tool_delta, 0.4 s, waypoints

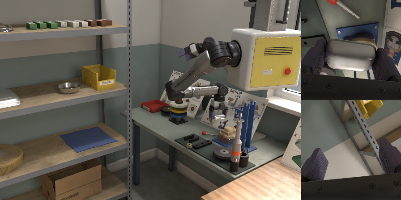R 219 385 1967, -80 49 35, -55 -35 -76, 94. L 442 741 1847, 0 100 0, 95 0 30, 83. Base. Camera 888, 1 33 94, 100 -2 0

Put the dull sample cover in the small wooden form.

R500500500 L440535522500500469490 B500500500
